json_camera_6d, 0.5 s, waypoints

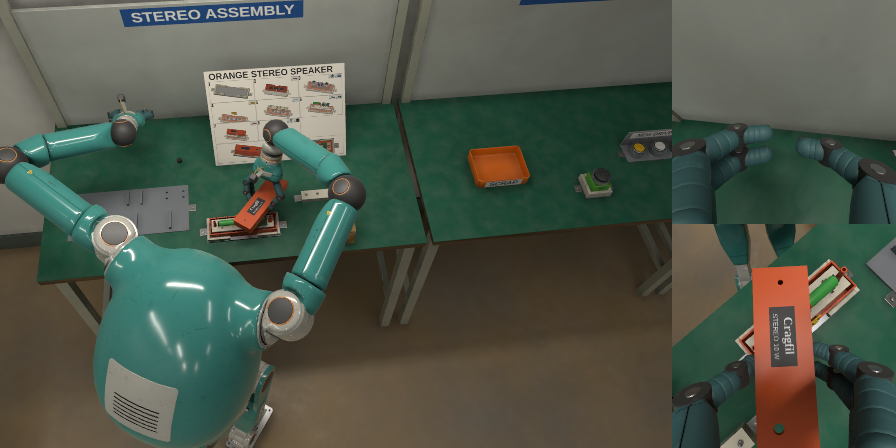R -217 -70 1782, -24 75 62, -86 -46 22, 52, tips 0 -34 145, 12 35 147, -12 35 147. L -626 -341 1874, -19 -39 90, 98 -15 14, 21, tips 0 20 129, 12 -18 131, -12 -19 131. Base. Camera 1591, 5 -51 -86
{"right": {"position": [-0.217, -0.070, 1.782], "rotation": [-0.454, 0.478, -0.752, -0.858, -0.462, 0.224], "gripper": 0.052, "thumb": [0.000, -0.034, 0.145], "index": [0.012, 0.035, 0.147], "middle": [-0.012, 0.035, 0.147]}, "left": {"position": [-0.626, -0.341, 1.874], "rotation": [-0.078, -0.907, -0.414, 0.979, -0.148, 0.142], "gripper": 0.021, "thumb": [0.000, 0.020, 0.129], "index": [0.012, -0.018, 0.131], "middle": [-0.012, -0.019, 0.131]}, "base": [0.000, 0.000, 0.000]}

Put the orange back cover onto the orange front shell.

{"right": {"position": [-0.244, -0.053, 1.770], "rotation": [-0.754, 0.229, -0.616, -0.553, -0.728, 0.405], "gripper": 0.037, "thumb": [0.000, -0.012, 0.140], "index": [0.012, 0.016, 0.143], "middle": [-0.012, 0.016, 0.143]}, "left": {"position": [-0.626, -0.341, 1.873], "rotation": [-0.078, -0.907, -0.414, 0.979, -0.149, 0.142], "gripper": 0.021, "thumb": [0.000, 0.019, 0.129], "index": [0.012, -0.019, 0.131], "middle": [-0.012, -0.018, 0.131]}, "base": [0.000, 0.000, 0.000]}
